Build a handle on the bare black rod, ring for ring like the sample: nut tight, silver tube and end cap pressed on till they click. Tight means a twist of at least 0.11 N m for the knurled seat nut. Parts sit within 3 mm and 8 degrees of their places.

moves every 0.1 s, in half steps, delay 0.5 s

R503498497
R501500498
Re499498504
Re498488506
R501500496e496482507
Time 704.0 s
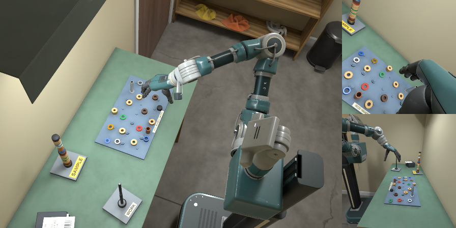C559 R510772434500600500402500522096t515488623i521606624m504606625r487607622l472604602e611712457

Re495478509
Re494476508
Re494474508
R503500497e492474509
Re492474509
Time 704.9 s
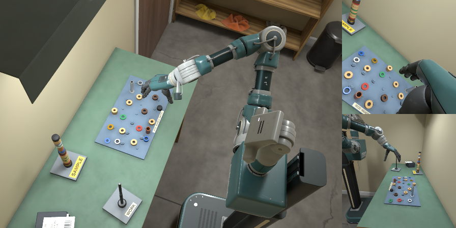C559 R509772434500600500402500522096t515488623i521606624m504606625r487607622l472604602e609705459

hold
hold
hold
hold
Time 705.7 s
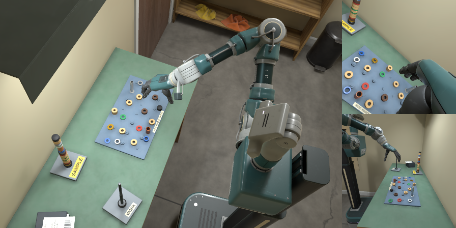C559 R510772434500600500402500522096t515488623i521606624m504606625r487607622l472604602e607699461

Ri495500500m502450453r502441459l507438483
Rm502471457r502463446l506449456
Rr501488462l503476456
Rl500498474
Rr501500496l500500494
Rl501500498
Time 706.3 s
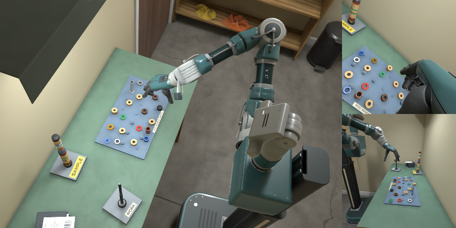C559 R510772434500600500402500522080t515488623i517605624m505561609r488564614l474576610e607699461

Rl501500498
Rl501500498
Rl500500499
Rl500501499
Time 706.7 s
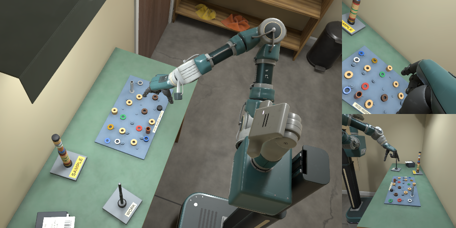C559 R510772434500600500402500522072t515488623i515605624m506544575r490540567l478539562e607699461

R500498500
R501496506500502503500
R498496514499506504500e511522512
R498496524499510504500e514534517
R498496537498514506500e517546520
R496498546498518509500e523554522
R496500551498520509500e524564525
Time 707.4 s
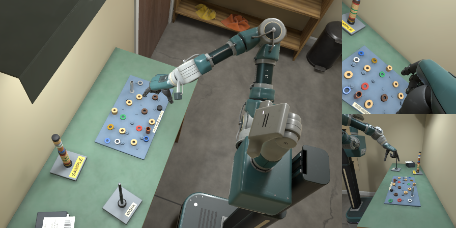C559 R510771434500600500402500522072t515488623i515605624m506544575r491540566l479539559e607699461

R495504556495522509500e521576525
R494510557494526508500e515588526
R492518556494528508500e509596523
R488526552492528506500e503606521
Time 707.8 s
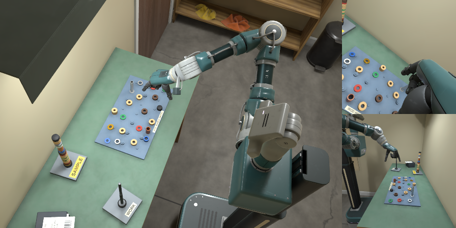C559 R509771441496600499405496530072t515488623i515605624m506544575r491540566l479539559e610705463

R483532546489526507500e492610516
R478538536491526505500e480612512
R470542524489526504500e463608503
R463546510487524503500e451608496
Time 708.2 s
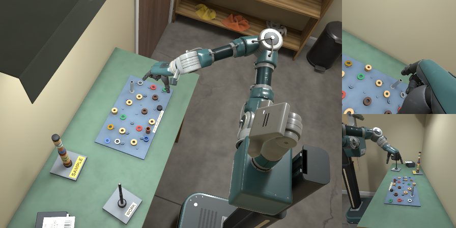C559 R507772453489599496412492546072t515488623i515605624m506544575r491540566l479539559e614720469

R454548496489522501500e439604488
R449546480490518499500e430596481
R444540467491516498500e418586473
R439532454491514498500e415576468
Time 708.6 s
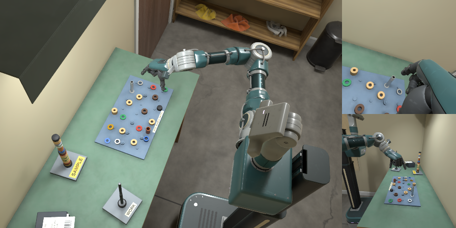C559 R503779463483598490423493563072t515488623i515605624m506544575r491540566l479539559e612743472

R438524443493512496500e409564463
R437514435495510496500e407552459
R438506430497508497500e409540456
R442498428498506499500e413530454
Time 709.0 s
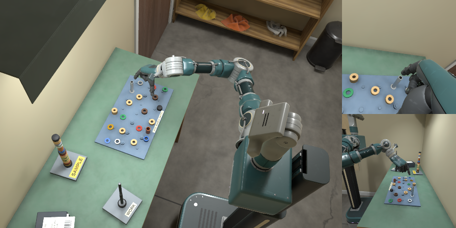C559 R493789462481597484433499574072t515488623i515605624m506544575r491540566l479539559e599765470

R450492429500504497500e421520455
R456488432e429512457
R462486437501502498500e440508460
R471484444503502500500e449504465
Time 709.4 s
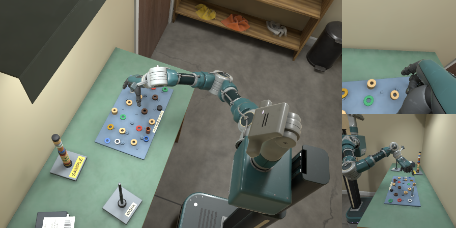C559 R480794450482596480439505579072t515488623i515605624m506544575r491540566l479539559e580779462

R478486455
R484488466
R491490477
hold
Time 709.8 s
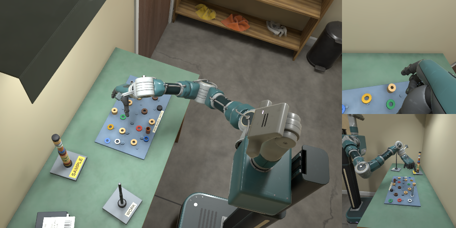C559 R469793436483597480441506581072t515488623i515605624m506544575r491540566l479539559e563783453

R501498496
hold
hold
hold
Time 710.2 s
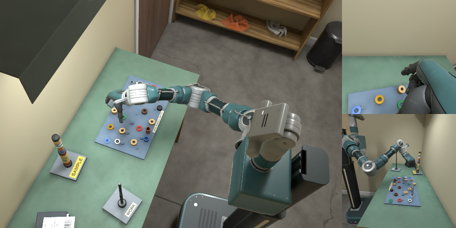C559 R464790428483597481442506581072t515488623i515605624m506544575r491540566l479539559e553784447

hold
R503498497
hold
hold
R501498496
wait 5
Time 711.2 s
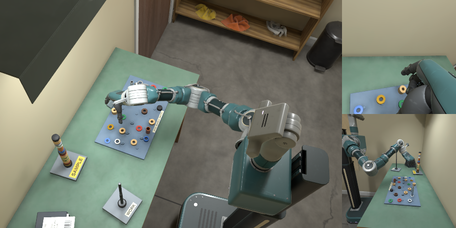C559 R464790427483597481442506581072t515488623i515605624m506544575r491540566l479539559e552783446

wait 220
R500510497502504501500t500505502i500490502
R498524496502508501500t500510501i500484500
R492548494500512500500t500511501i500484497
R488564493500516500500t500511500i500488490
R485578490500520500500t500510495i501489483
R483586489499524502500t500511489i501490487
R483584489499522502500t500512484i500497493
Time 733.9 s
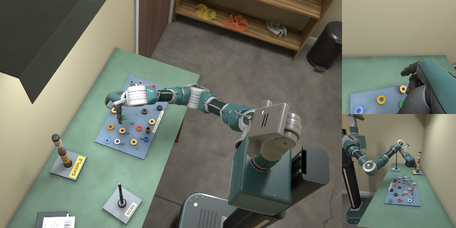C559 R464791427483597482444505582066t515490624i515599625m506544575r491540566l479539559e552784446

R486572491500520500500t500510487i500497499
R491554495500514500500t500505497i501496499
R494534495502510501500t500507503i502488497m500500498r500500498l500500499
R498516496t500502498i500499500m500499500r499500500l500500501
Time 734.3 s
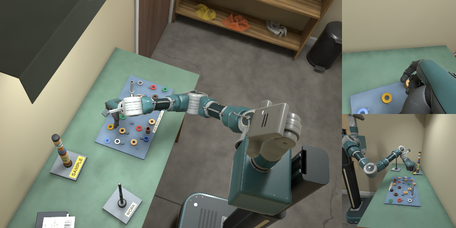C559 R460806426481597484454506589041t515506622i516579611m506544575r491540566l479539559e553789442

Rt500500496l500500501
Rm500500501r500500501l500500501
R501498498t501500498
hold
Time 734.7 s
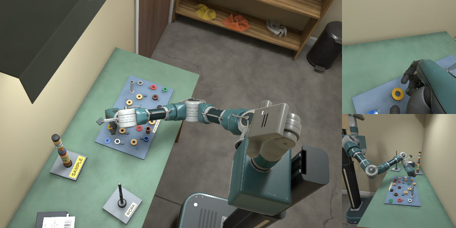C559 R457820425479597486466507594027t516517610i517574607m506544574r491540566l479539559e552795435

R503500500499500502500
R503502500499500504500
R503502500
R503502500502500504500
R503502500501500506500
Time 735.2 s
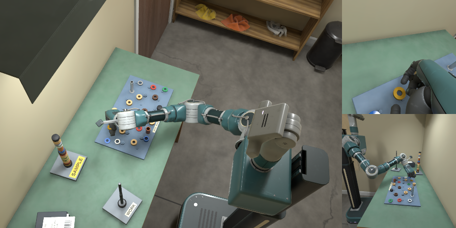C559 R457821425478597487467506594025t516518607i516574608m506543574r490540566l478539560e552796434

R503504500e508498509
R502504501500500503500
R502502501500500503500
R503504500499500504500
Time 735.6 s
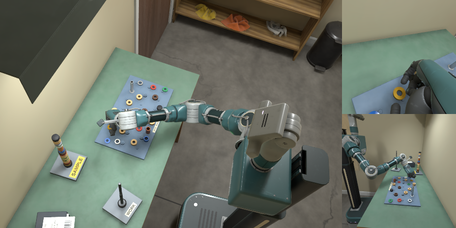C559 R457822425477596486467506594024t517520606i516574608m506544574r490540566l479539560e553797435

R503502500501500506500
R503502500
R503502500500500503500
R503504500499500504500
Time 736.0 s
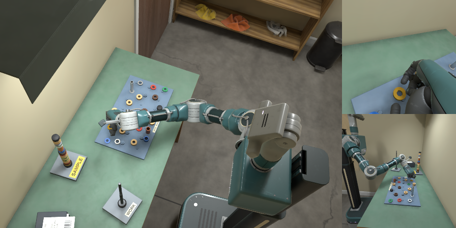C559 R457822426474596486467504594024t517520606i516574608m506544574r490540566l479539560e554797436

R503504500501500506500
R503502500
R503502500500500503500
R503502500499500504500
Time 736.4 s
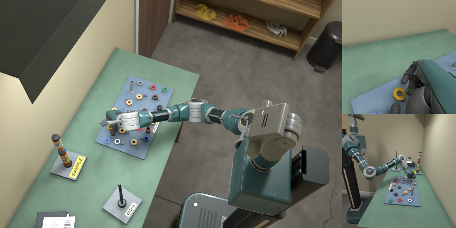C559 R457823426471595486467503594024t517520606i516574608m506544574r490540566l479539560e556797437

R503502500501500506500
R503502500
R503504500502500504500
R503504500501500506500
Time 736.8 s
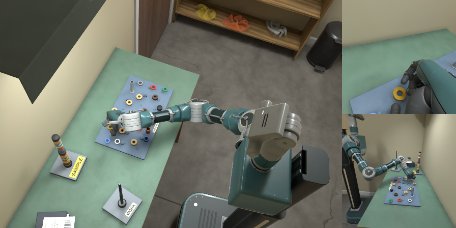C559 R458824426468594486467503594024t517520606i516574608m506544574r490540566l479539560e558798437

R503504500
R503502500499500504500
R503502500
R502506501500500503500
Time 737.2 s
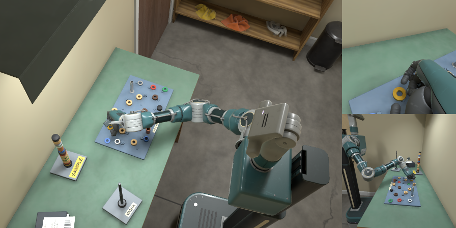C559 R458825427466593486467502594024t517520606i516574608m506544574r490540566l479539560e559799437

R500508503
R502510504
R502508504
R500508503
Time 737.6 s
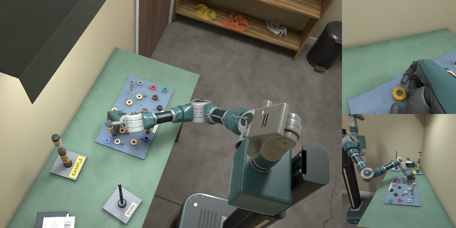C559 R458826427463592486467500594024t517520606i516574608m506544574r490540566l479539560e561800438

R500508503
R500508503
R500508503
R500510503
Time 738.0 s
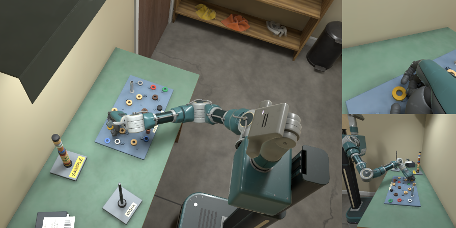C559 R458828428462591486467500594024t517520606i516574608m506544574r490540566l479539560e562800438

R500510503
R500508503
R500508503
R501498498
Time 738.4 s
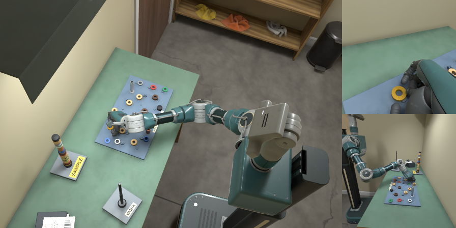C559 R458830429462591486467500594024t517520606i516574608m506544574r490540566l479539560e563801438

R503498497
Ri500502500
Ri500501500
hold
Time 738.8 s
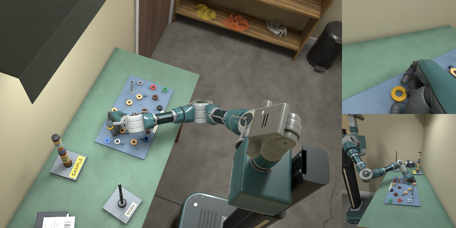C559 R457831430462591487467500594024t517519606i516574607m506544574r490540566l479539560e563801438

hold
R503502497
R503504497
hold
